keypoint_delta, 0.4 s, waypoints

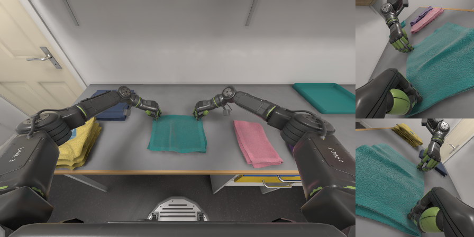R 121 532 465, -14 99 2, -98 -15 14, 0, tips 13 50 121, 21 48 125, 3 49 126, -13 47 122, -27 49 109. L -130 531 466, 14 99 3, -98 14 -15, 0, tips 13 -53 119, 21 -44 123, 2 -51 125, -12 -47 122, -28 -49 109. Base. Head 0 49. Camera 1355, 0 75 66, 100 0 0

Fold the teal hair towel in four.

R495465500510501498501501499t508534477i497478487m502485492r500500500l500500500 L505464497494501501494502501t507471479i497520488m503512493r500500500l500500500 B500500500 E500500
